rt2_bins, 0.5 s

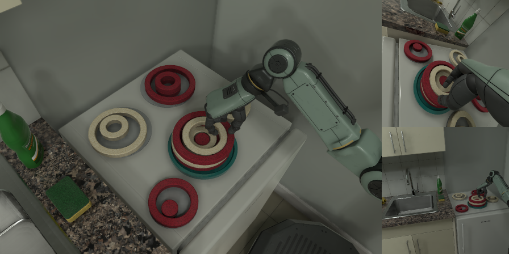R 542 41 948, -7 -6 -100, 78 62 -9, 13, tips 19 34 149, 20 79 150, 9 53 79, -13 49 72. Base. Camera 358 485 1614, 32 -49 -81, -81 -59 3

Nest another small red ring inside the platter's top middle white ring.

0 134 125 138 128 127 125 222 128 128 128 128 129 128 128 128 132 128 128 131 128 128 128
